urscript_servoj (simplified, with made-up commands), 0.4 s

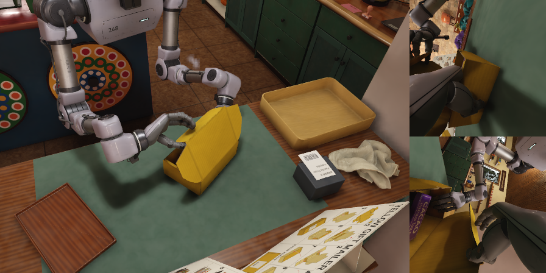R joints 11 10 112 94 -78 -127, 510 -61 193, 69 70 -19, -65 72 26, 52, tips 15 13 124, 24 81 125, 5 79 125, -13 74 122, -34 74 110. L joints 1 -11 116 30 -85 -96, 479 118 23, 56 -2 -83, -3 100 -5, 3, tips 16 -38 124, 21 -56 126, 5 -55 125, -12 -56 120, -30 -56 109. Torso joints 491. Base. Camera 1038 -478 888, -51 47 -72, 63 77 5
right: servoj([0.1990, 0.1731, 1.9504, 1.6446, -1.3680, -2.2221])
right: rq_move(118)
right: set_thumb([0.015, 0.013, 0.124])
right: set_index([0.024, 0.081, 0.125])
right: set_middle([0.005, 0.079, 0.125])
right: set_ring([-0.013, 0.074, 0.122])
right: set_little([-0.034, 0.074, 0.110])
left: servoj([0.0101, -0.1865, 2.0230, 0.5167, -1.4806, -1.6733])
left: rq_move(247)
left: set_thumb([0.016, -0.038, 0.124])
left: set_index([0.021, -0.056, 0.126])
left: set_middle([0.005, -0.055, 0.125])
left: set_ring([-0.012, -0.056, 0.120])
left: set_little([-0.030, -0.056, 0.109])
set_torso([0.491])
set_base([0.000, 0.000, 0.0000])

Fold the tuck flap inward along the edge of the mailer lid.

right: servoj([0.2484, 0.2591, 2.0593, 1.5705, -1.3911, -1.7704])
right: rq_move(105)
right: set_thumb([0.015, 0.010, 0.124])
right: set_index([0.024, 0.082, 0.125])
right: set_middle([0.005, 0.082, 0.125])
right: set_ring([-0.014, 0.083, 0.122])
right: set_little([-0.036, 0.082, 0.110])
left: servoj([0.0003, -0.1744, 2.0107, 0.5448, -1.4698, -1.6908])
left: rq_move(255)
left: set_thumb([0.020, -0.071, 0.107])
left: set_index([0.019, -0.034, 0.116])
left: set_middle([0.005, -0.043, 0.118])
left: set_little([-0.031, -0.056, 0.109])
set_base([0.000, 0.000, -0.0001])
